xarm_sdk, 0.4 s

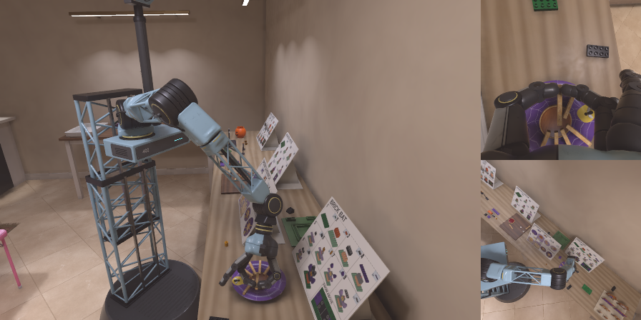R 793 -182 65, 11 -49 -86, -92 -37 10, 2, tips 0 -15 158, 30 110 168, 0 10 160, -30 110 168. Base. Camera 1153 -839 792, -50 80 -34, 85 53 -2
arm.set_servo_cartesian([792.7, -182.2, 64.7, 173.3, -29.6, -64.6])
arm.set_gripper_position(9)
arm.move_thumb(0.0, -15.2, 157.9)
arm.move_index(30.3, 110.3, 167.6)
arm.move_middle(0.0, 9.8, 160.2)
arm.move_ring(-30.3, 109.8, 168.2)
base.move(0.0, 0.0, 0.0)

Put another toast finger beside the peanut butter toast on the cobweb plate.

arm.set_servo_cartesian([793.2, -182.3, 56.8, 173.3, -29.6, -64.1])
arm.set_gripper_position(0)
arm.move_thumb(0.0, -13.7, 157.4)
arm.move_index(30.3, 110.3, 167.5)
arm.move_middle(0.0, 6.9, 158.9)
arm.move_ring(-30.3, 109.5, 168.4)
